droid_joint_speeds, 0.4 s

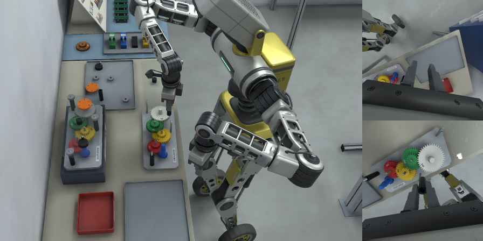R joints 106 25 -105 126 -83 75 128, 299 -53 1011, 0 0 -100, -51 -86 0, 17. L joints 133 77 -114 122 -73 100 -9, 333 325 1122, 0 0 -100, 80 59 1, 26. Torso joints 466. Base. Camera 726 1016 2261, -27 -60 -76, -93 36 5

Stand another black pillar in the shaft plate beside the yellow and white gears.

[-0.04, -0.14, -0.01, -0.05, -0.04, -0.02, 0.12, 1.00, 0.00, 0.00, 0.00, 0.00, 0.00, 0.00, 0.00, 0.76, 0.000, 0.000, 0.000, 0.000]
